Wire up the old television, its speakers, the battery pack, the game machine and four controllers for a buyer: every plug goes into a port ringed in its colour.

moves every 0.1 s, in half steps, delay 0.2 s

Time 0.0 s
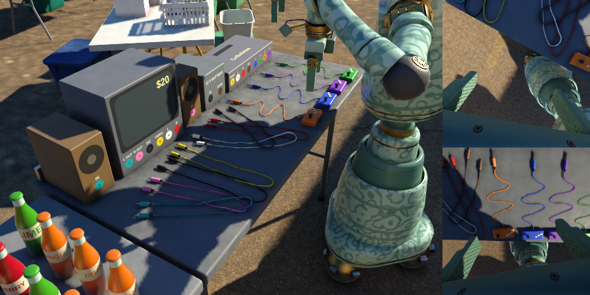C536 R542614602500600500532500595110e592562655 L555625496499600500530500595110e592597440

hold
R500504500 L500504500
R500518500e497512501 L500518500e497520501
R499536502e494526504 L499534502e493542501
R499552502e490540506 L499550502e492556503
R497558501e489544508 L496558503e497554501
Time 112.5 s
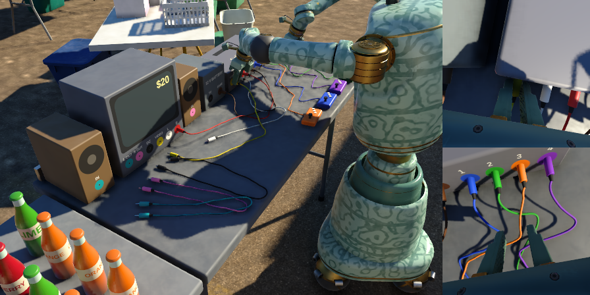C536 R559683670468593520554500584032e639607684 L504689627471594519556500583012e526620546

L501498498
L502498496
hold
L501498498
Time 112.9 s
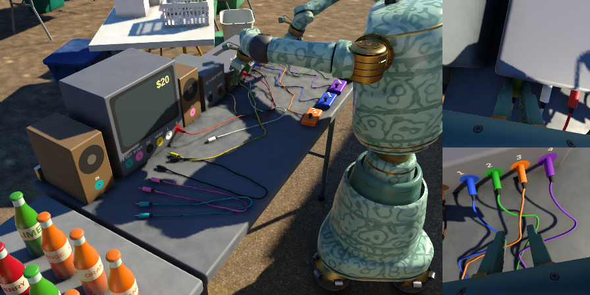C536 R558683670468593520554500584032e639607684 L504689627469593521556500583012e525620545

hold
L503498499499500502520
hold
hold
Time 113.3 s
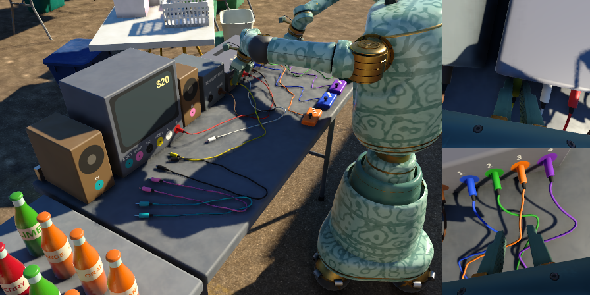C536 R559683670468593520554500584032e639607684 L504689627469593521556500583031e525620545

hold
L502496496
L511476487
L516458472
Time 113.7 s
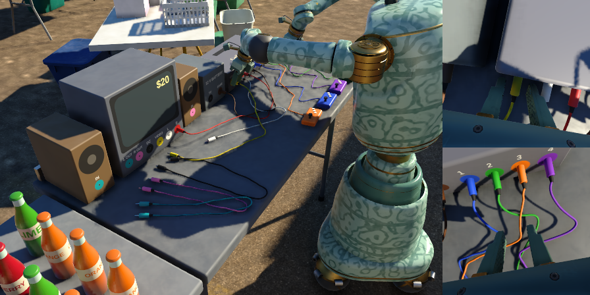C536 R559683670468593520554500584032e639607684 L504689627469593521556501583032e525619545

L508460444500498500500
L492478416500496500500
L480492401501494498500e471478410
L474500398
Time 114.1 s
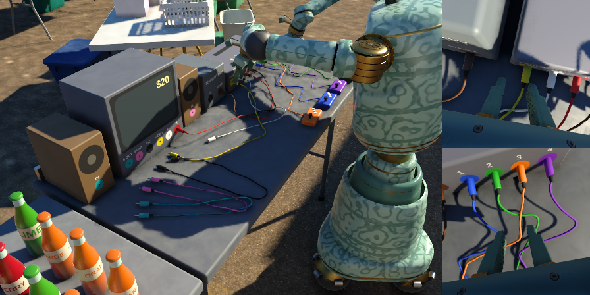C536 R559683670468593520554500584032e639607684 L504682614468592521554500584032e520613534

L472502397498496499500
L472502397498496499500
L472502397500494500500
L471502396
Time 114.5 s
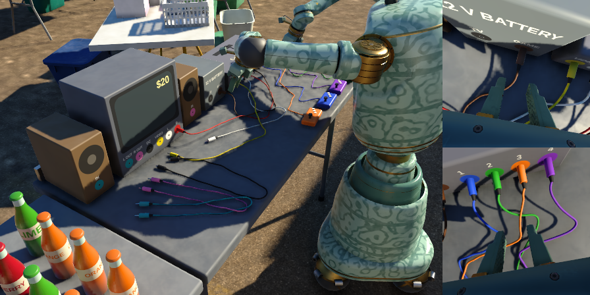C536 R559683670468593520554500584032e639607684 L498683593468593520552500586032e516611514

L472502399498496499500
L474502403498496499500
L479502421499496502500
L485502444499496502500e510498452
